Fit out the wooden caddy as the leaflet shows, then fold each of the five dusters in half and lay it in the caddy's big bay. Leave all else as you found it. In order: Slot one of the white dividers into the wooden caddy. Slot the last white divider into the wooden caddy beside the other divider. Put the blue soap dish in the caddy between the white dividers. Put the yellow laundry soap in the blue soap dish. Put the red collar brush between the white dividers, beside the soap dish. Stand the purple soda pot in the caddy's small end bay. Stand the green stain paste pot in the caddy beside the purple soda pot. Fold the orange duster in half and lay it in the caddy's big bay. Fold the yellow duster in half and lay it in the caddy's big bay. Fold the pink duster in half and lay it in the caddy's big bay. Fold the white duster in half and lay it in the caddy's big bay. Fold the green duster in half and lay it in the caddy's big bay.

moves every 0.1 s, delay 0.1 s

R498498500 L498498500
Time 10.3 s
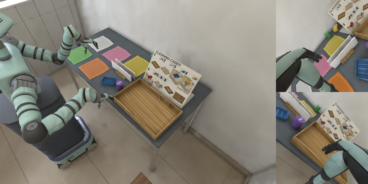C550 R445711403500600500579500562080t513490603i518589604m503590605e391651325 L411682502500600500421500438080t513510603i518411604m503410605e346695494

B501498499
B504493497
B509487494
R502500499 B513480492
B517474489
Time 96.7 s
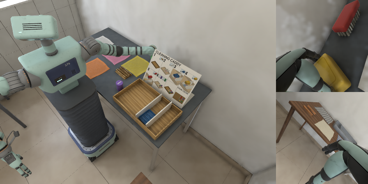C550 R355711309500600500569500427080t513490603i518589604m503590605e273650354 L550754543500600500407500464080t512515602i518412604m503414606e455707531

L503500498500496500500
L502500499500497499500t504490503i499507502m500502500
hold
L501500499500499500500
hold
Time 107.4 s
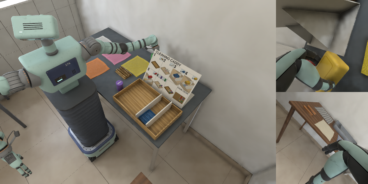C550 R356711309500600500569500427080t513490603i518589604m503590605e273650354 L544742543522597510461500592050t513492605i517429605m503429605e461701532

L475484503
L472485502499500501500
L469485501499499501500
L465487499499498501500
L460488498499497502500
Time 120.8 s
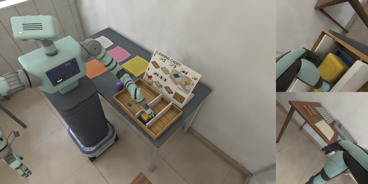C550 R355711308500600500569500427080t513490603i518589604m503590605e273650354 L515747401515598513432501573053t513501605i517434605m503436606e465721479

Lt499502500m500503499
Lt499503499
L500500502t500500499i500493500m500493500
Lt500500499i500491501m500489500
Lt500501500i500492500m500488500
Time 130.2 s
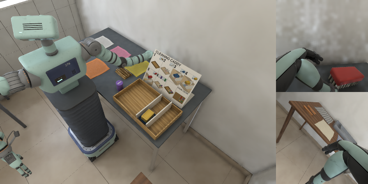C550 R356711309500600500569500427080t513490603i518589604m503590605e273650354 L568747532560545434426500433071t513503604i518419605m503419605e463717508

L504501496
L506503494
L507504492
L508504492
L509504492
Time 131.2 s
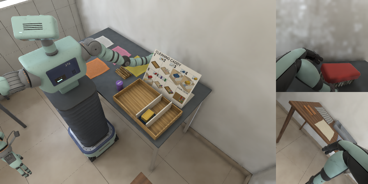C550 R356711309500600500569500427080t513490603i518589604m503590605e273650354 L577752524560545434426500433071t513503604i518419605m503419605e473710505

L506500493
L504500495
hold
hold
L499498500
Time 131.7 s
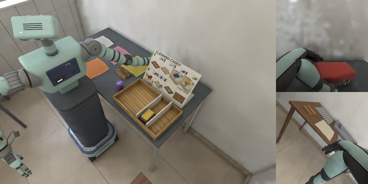C550 R356711309500600500569500427080t513490603i518589604m503590605e273650354 L579753521560545434426500433071t513503604i518419605m503419605e475707505

hold
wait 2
Lt500496500i500504500m501503500
Lt500491500i500510500m501508500
Lt500487500i500513500m500512500
Lt500488500i500513500m500512500
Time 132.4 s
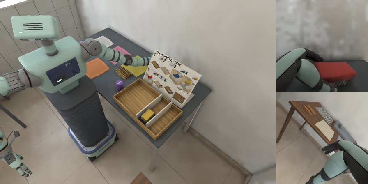C550 R356711309500600500569500427080t513490603i518589604m503590605e273650354 L579753521560545434426500433060t513497604i518425605m504423605e475708505

Lt500489500i500506500m500512500
Lt500496500i500505500m500505500
Lt500499500i500501500m500500499
Lt501489499i500508499m500503499
Lt501477496i499515498m500507498
Lt502469492i499520496m500510498
hold
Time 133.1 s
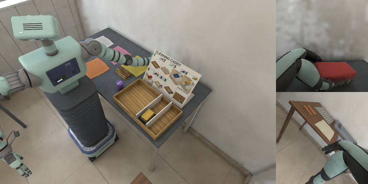C550 R356711309500600500569500427080t513490603i518589604m503590605e273650354 L579753521560545434426500433042t513488604i517434605m503433605e475708505

Lt503469492i500521496m500511498
Li500521495
hold
Lt502471492i499520495
Lt502473493i499518496m500510498
L499495501t502474494
L498492502t502475494i500517497m500509498
L496490503
L494490504t502475495i500516497
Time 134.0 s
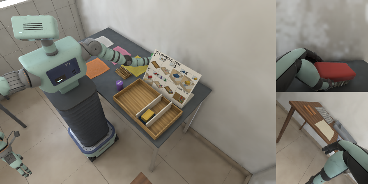C550 R356711309500600500569500427080t513490603i518589604m503590605e273650354 L579751521560546434426500433042t513489604i518434605m503434605e473710504

L489490506t502476495
L485490508
L484490509m501508498
L484491510
L484491510e487510500
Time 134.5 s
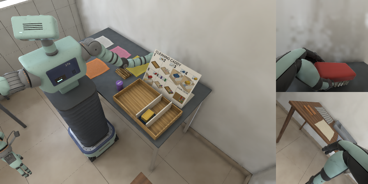C550 R356711309500600500569500427080t513490603i518589604m503590605e273650354 L572747525560546434426500433042t513489604i518434605m503433605e464717505

L485491509
L487493508t502475494i499517496m500509498
L490494505
L494496503
Lt502474494
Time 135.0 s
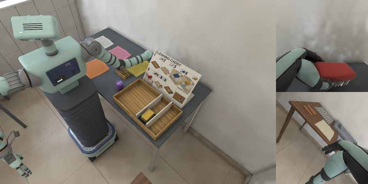C550 R356711309500600500569500427080t513490603i518589604m503590605e273650354 L566744529560546434426500433042t513489604i518434605m504434605e459721506

hold
hold
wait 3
L499497500
hold
hold
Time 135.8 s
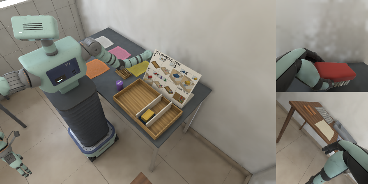C550 R356711309500600500569500427080t513490603i518589604m503590605e273650354 L566743529560546434426500433042t512489604i518434605m504434605e459721506

hold
L496496503
L492493506
L487490509
L483488512
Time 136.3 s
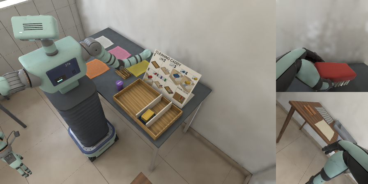C550 R356711309500600500569500427080t513490603i518589604m503590605e273650354 L562741531560546434426500433042t512489604i518434605m504434605e456722507

L481486514
L480486514
L479486514
L479486514
L479487514500501500500e487502508
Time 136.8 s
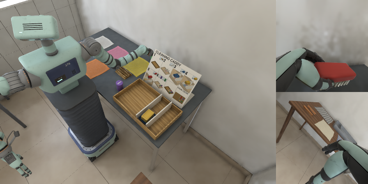C550 R356711309500600500569500427080t513490603i518589604m503590605e273650354 L552734539560546434426500433042t512489604i518434605m504434605e448724512

L477488515e486501508
L474488515500502499500e483501511
L471489516500503499500t503473494e480501513
L470490516499503500500e479500513
L470489515499502500500
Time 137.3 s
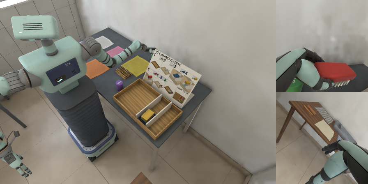C550 R355711309500600500569500427080t513490603i518589604m503590605e273650354 L537729548558546432424500435042t513489604i518434605m504434605e438725518

L469490512500503500500
L468491510500504500500
L466491505500506500500
L464492499499507500500
L463492492499509499500e472501502
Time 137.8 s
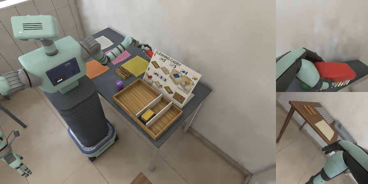C550 R355711309500600500569500427080t513490603i518589604m503590605e273650354 L518724552552546428419500442042t513489604i518434605m504434605e423724524

L462493485500510499500e472501498
L464495480500511500500e471500498
L467496476499512500500e472499498
L471496471499513500500e475499496
L475496467499514500500e478499495
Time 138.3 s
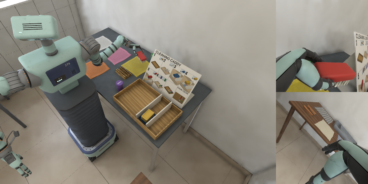C550 R355711309500600500569500427080t513490603i518589604m503590605e273650354 L498722540536546419409501459042t513489604i518434605m504434605e407725522

L481497463499514500500e483500494
L486497460499514500500e487501493
L490497458499513500500e491502493
L493498458500513500500e495502492
L495499457500514500500e498503493
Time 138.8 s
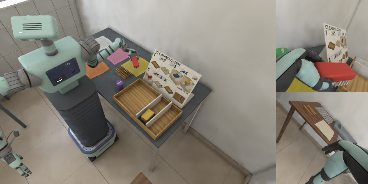C550 R355711309500600500569500427080t513490603i518589604m503590605e273650354 L489721517516546413402501483042t513489604i518434605m504434605e400726517

L496499457499513501500e499503493
L497499457499512501500e502504492
L500499457499512500500e505505491
L503501458499512500500e509506491
L505503459500511500500e512507490
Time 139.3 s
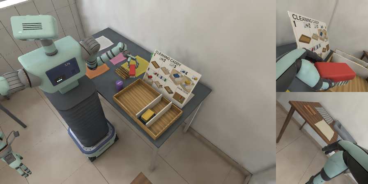C550 R355711309500600500569500427080t513490603i518589604m503590605e273650354 L487721494495545411400500506042t513489604i518434605m504434605e402728512

L508503461500510500500e515508489
L511504462500509500500
L512505463500508500500
L513505464500508500500
L514505464500508500500e522507483
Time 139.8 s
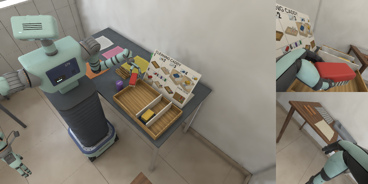C550 R355711309500600500569500427080t513490603i518589604m503590605e273650354 L492724472480546413403500523042t513489604i518434605m504434605e411732506

L514505464500507500500e521505487
L513505463499507500500e518501499
L513505464499507500500e519499506
L513505465500507499500e522498507
L513505466500507499500e524497506
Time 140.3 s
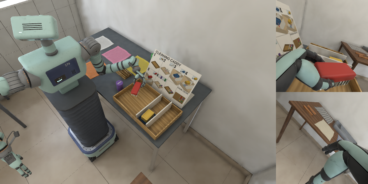C550 R355711308500600500569500427080t513490603i518589604m503590605e273650354 L499728451467545417407500537042t513489604i518434605m504434605e423733504

L512507469500506500500e523497503
L510509473500505500500
L508511480500503500500
L506513486500502500500
L504516491
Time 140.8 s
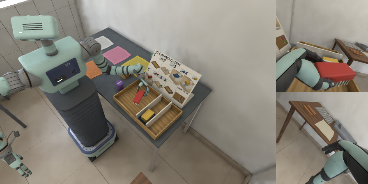C550 R356711308500600500569500427080t513490603i518589604m503590605e273650354 L503734438459545421411500546042t513489604i518434605m504434605e432733501

L503517494
L502514496e500500500
L502510498e501498505
L501505500
hold
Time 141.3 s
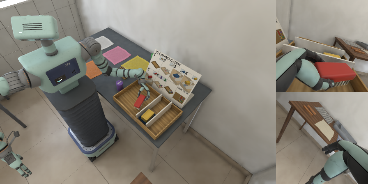C550 R355711308500600500569500427080t513490603i518589604m503590605e273650354 L505742435459545421411500546042t513489604i518434605m504434605e433733500

hold
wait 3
L500499502
hold
hold
L500498501
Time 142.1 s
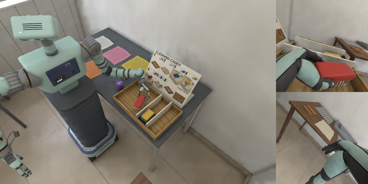C550 R355711308500600500569500427080t513490603i518589604m503590605e273650354 L505742435459545421411500546042t513489604i518434605m504434605e433733500

hold
L500499501
L500502501
L500505501
L500507501499500500500
L500508501
L500508500499500501500
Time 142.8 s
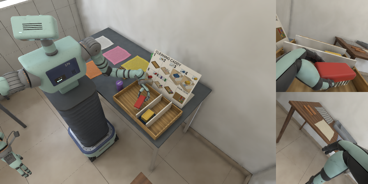C550 R355711308500600500569500427080t513490603i518589604m503590605e273650354 L505745435459545420411500546042t513489604i518434605m504434605e432733499

L499508500
L499508501
L500508501e500500502
L500507501499500500500e501499505
L500506502e501499506
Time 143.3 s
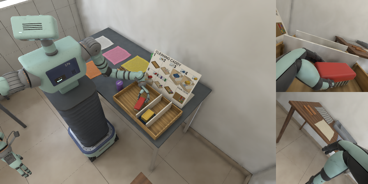C550 R355711308500600500569500427080t513490603i518589604m503590605e273650354 L505750435459544420411500546042t513489604i518434605m504434605e432733500

Le501499503
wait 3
Lt501486498i500509499m500504499
Lt500499500i500501500m500501500
Lt500501500i500499500m500499500
Lt500501500i500498500m500498500
Lt500501500i500498500m500498500
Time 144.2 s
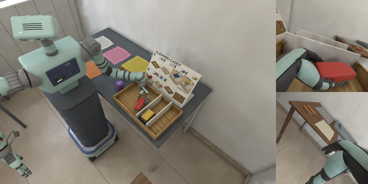C550 R355711308500600500569500427080t513490603i518589604m503590605e273650354 L505751435459543420411500546047t513491605i518432605m504432605e432733500

L500499500t500502500i500497500m500497500
Lt500508500i500492500m500492500
Lt500510500i500490500m500490500
Lt500507500
hold
Lm500499500
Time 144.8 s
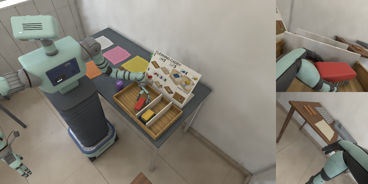C550 R355711308500600500569500427080t513490603i518589604m503590605e273650354 L505751435459543420411500546066t513500605i518422605m504421605e432733500

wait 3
L500498501501500499500
L499498500503500498500
L499498499506500498500
L499497499507500497500
L498495499509500495500
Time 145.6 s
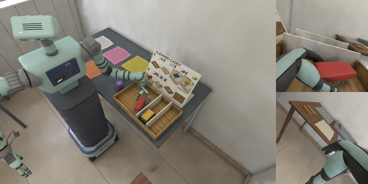C550 R355711308500600500569500427080t513490603i518589604m503590605e273650354 L505751435460549423411500546067t513501605i518421605m504421605e432733501

L498495497512500494500
L498495496513500493500
L497495496514500493500
L497495496515500493500
L498495496515500493500
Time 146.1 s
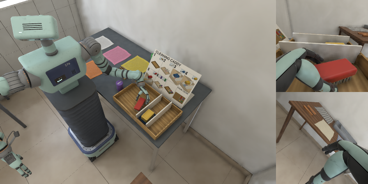C550 R355711308500600500569500427080t513490603i518589604m503590605e273650354 L504750433468571438411500545067t513501605i518421605m504421605e433732503

L498495496514500492500e502501495
L497496496514500492500e502502492
L497497496515500493500e503501493
L497497496515500493500e504501493
L497498496515500493500e504501492
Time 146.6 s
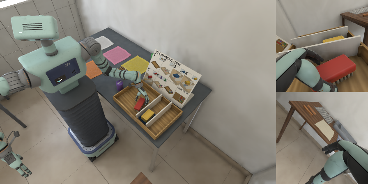C550 R355711308500600500569500427080t513490603i518589604m503590605e273650354 L503749431480590461411500545067t513501605i518421605m504421605e434733499

L498499496515500493500e504501490
L498499496515501493500e503501489
L497499496514501493500e503502489
L497499496514500492500
L497499496515500492500
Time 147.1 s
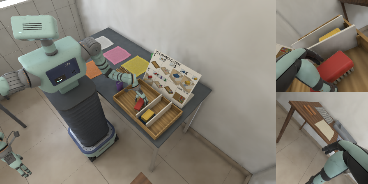C550 R355711308500600500569500427080t513490603i518589604m503590605e273650354 L502750430494599488411500546067t513501605i518421605m504421605e436734494

L498499497514500493500
L498500497512500494500
L498500498510500496500
L499499499508500497500
L499499499505500497500
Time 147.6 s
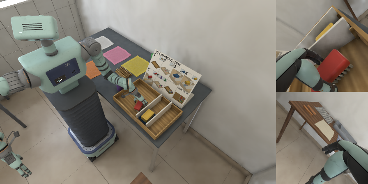C550 R355711308500600500569500427080t513490603i518589604m503590605e273650354 L501750428505599511411500545067t513501605i518421605m504421605e437734488

L499499500503500498500
L499499500502500499500
hold
hold
Lt499497500i500503500m500503500
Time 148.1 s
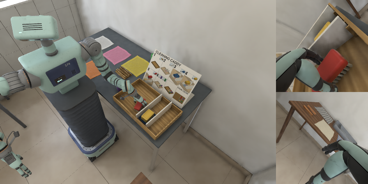C550 R355711308500600500569500427080t513490603i518589604m503590605e273650354 L501750428508598516411500545066t513501605i518421605m504421605e437734487

Lt499492500i500508500m500508500
Lt500488500i500512500m500512500
Lt500489500i500512500m500512500
Lt500489500i500510500m500510500
Lt500501500i499500500m500501500
Lt501489499i499505499m500502499
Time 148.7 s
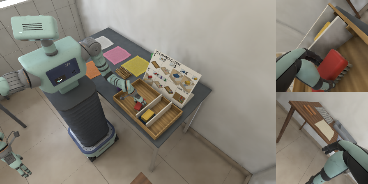C550 R355711308500600500569500427080t513490603i518589604m503590605e273650354 L501750428508598516411500545045t513491605i518434606m504434606e437734487

Lt502477496i499512498m500506498
Lt502469492i500519496m500509497
Lt502471493m500510498
Lt502470492i500521495m500512497
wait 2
L500493502
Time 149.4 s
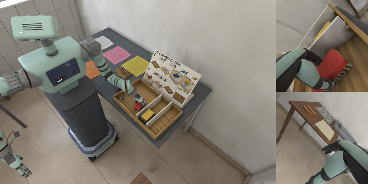C550 R355711308500600500569500427080t513490603i518589604m503590605e273650354 L501750428508598516411500545042t513488605i518434605m503433605e437734487

L500488502
L500482501e508498498
L500478501e513496499
L500476501e509498493
L500475501e506499487
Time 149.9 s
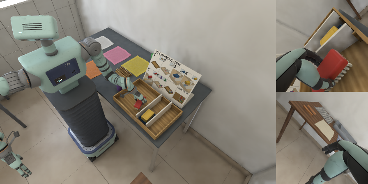C550 R355711308500600500569500427080t513490603i518589604m503590605e273650354 L501741428508598515411500545042t513488605i518434605m503434605e440733485

L500475501e508498487
L501476501e512497490
L507477501500502500500e514495490
L514480500500504500500e516494489
L523488498500506500500e522491497
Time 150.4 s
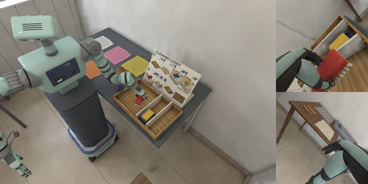C550 R355711308500600500569500427080t513490603i518589604m503590605e273650354 L504728427508598515412500548042t513488605i518434605m503434605e447731479

L532495497500509500500
L536497497500510500500
L539499498500510500500
L539499498499510500500t501470492
L536499497499510499500
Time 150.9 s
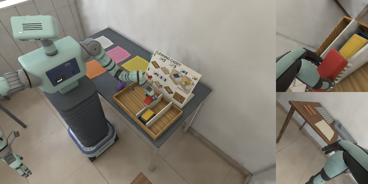C550 R356711308500600500569500427080t513490603i518589604m503590605e273650354 L524728425510598514422499563042t513488605i518434605m503434605e463723482

L532498498499510499500
L527500498499508499500
L521504499499506499500
L514508500500504499500
L507512500500502499500
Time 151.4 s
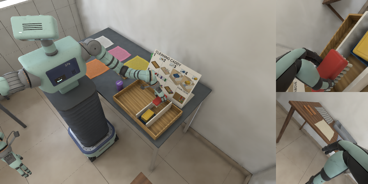C550 R355711308500600500569500427080t513490603i518589604m503590605e273650354 L537730423512598512432499573042t513488605i518434605m503434605e471717483

L502514501
L500512501
L500509501
L499505501
hold
